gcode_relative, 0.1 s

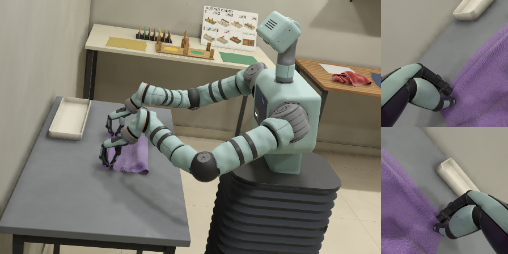R 616 -143 13, 3 0 -100, 100 0 3, 1, tips 13 31 104, 18 45 106, 3 44 105. L 617 103 13, 3 0 -100, -100 0 -3, 2, tips 13 -31 105, 18 -46 106, 3 -45 106. Base. Camera 583 1605 811, -13 -91 -38, -98 8 16

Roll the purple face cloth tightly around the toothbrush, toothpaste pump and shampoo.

T1 G91 G1 X-2.2 Y-0.7 Z5.5 A-0.4 B0.7 C0.0 S0.0
T1 M100 (thumb) 0.0 1.2 0.4
T1 M100 (index) 0.0 -2.2 0.1
T1 M100 (middle) -0.1 -1.4 0.1
T2 G91 G1 X-2.6 Y-0.5 Z6.6 A0.1 B0.9 C0.0 S0.0
T2 M100 (thumb) 0.0 -1.5 0.4
T2 M100 (index) 0.0 1.9 0.1
T2 M100 (middle) 0.0 1.8 1.0
